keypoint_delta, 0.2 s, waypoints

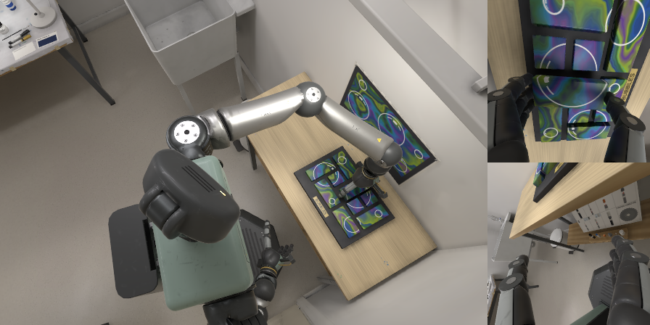R 25 1223 120, 23 53 82, 50 66 -57, 126, tips 0 -75 145, 23 74 147, 0 74 147, -23 74 147. L 331 1154 297, -7 99 -9, -88 -10 -47, 109, tips 0 65 146, 23 -62 147, 0 -62 147, -23 -62 147. Base. Camera 1221, -8 94 33, 100 9 0

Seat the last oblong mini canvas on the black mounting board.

R500500500500500500500500500 L500500501512501508486498494t500488502i500505501m500507501r500507501 B500500500
